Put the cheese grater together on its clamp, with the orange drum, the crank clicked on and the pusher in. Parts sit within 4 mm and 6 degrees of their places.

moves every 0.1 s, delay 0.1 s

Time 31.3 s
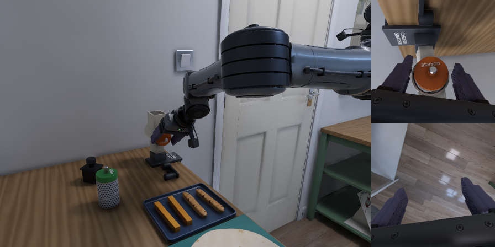C517 R643527457484599495544511589094e731455459 L479579450450571548417474451074e525506344

hold
L504493496e503501494
L512483489e508499485
L516477483497506502500e512495479
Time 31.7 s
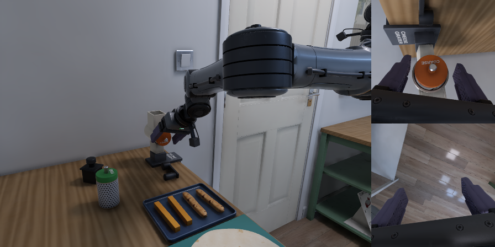C517 R643527457484599495544511589094e731455459 L482575448449571549417474451074e526506341

L515478481491517505500e514492478
L511483483485527509463e513490482
L505491487482534511500e508489491
L501497490481537512500e504490497
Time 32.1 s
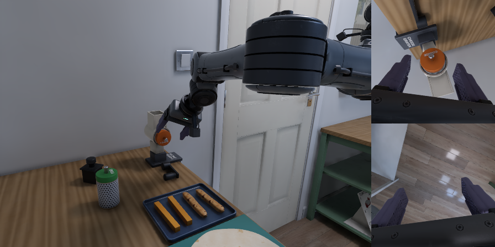C517 R643528457484599495544511589094e731455459 L487568440459576551410457491074e532502333

L499499492482538512500e502489500
L499501494484539512500e500489503
L498502495485540513500e499489504
L498503495487541513500e498490506
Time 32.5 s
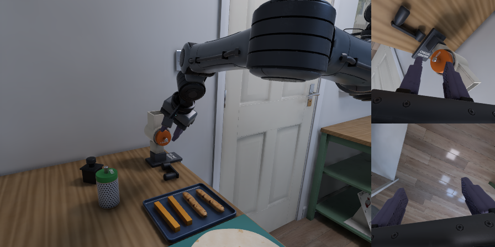C517 R643527457484599495544511589094e731455459 L486568437474582551433447552037e532497334

L498504496488541512500e496491509
L497504496490542512500
L496504498493542512500
L496506498495542512500
